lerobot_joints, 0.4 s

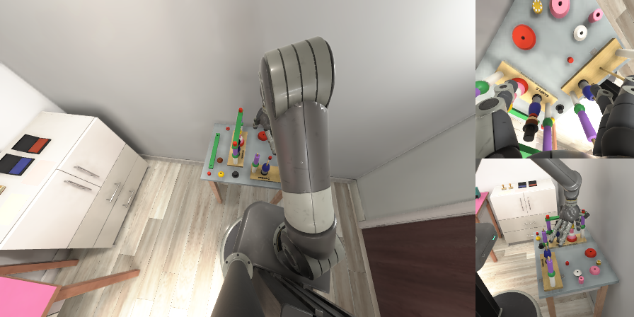R joints -45 35 -27 105 3 56 124, 540 200 177, -5 -5 -100, -65 -76 7, 143, tips 0 -85 176, 30 124 158, 0 82 178, -30 123 158. Torso joints 769. Camera 2 177 870, 46 15 -88, 31 -95 0
{"j1.pos": -44.5, "j2.pos": 34.7, "j3.pos": -26.8, "j4.pos": 104.8, "j5.pos": 2.8, "j6.pos": 56.5, "j7.pos": 124.4, "grip.pos": 94, "thumb_x.pos": 0.0, "thumb_y.pos": -84.5, "thumb_z.pos": 176.2, "index_x.pos": 30.3, "index_y.pos": 123.9, "index_z.pos": 157.8, "middle_x.pos": 0.0, "middle_y.pos": 81.6, "middle_z.pos": 178.4, "ring_x.pos": -30.3, "ring_y.pos": 123.4, "ring_z.pos": 157.8, "t1.pos": 769.1}

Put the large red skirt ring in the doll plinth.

{"j1.pos": -39.7, "j2.pos": 50.0, "j3.pos": -27.3, "j4.pos": 91.1, "j5.pos": 10.2, "j6.pos": 58.1, "j7.pos": 133.0, "grip.pos": 95, "thumb_x.pos": 0.0, "thumb_y.pos": -85.4, "thumb_z.pos": 175.7, "index_x.pos": 30.3, "index_y.pos": 124.4, "index_z.pos": 157.1, "middle_x.pos": 0.0, "middle_y.pos": 83.2, "middle_z.pos": 177.8, "ring_x.pos": -30.3, "ring_y.pos": 124.0, "ring_z.pos": 157.2, "t1.pos": 769.1}
